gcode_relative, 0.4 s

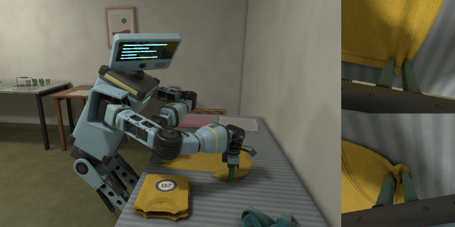R 612 -238 795, 1 0 -100, 0 -100 0, 17. L 261 -139 794, 1 0 -100, 0 -100 0, 17. Base. Camera 497 -1236 1388, -15 95 -29, 99 16 -1

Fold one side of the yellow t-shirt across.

T1 G91 G1 X-0.1 Y5.0 Z-0.4 A0.1 B0.3 C0.1 S8.6
T2 G91 G1 X-0.1 Y5.0 Z0.6 A0.0 B0.0 C0.0 S9.4
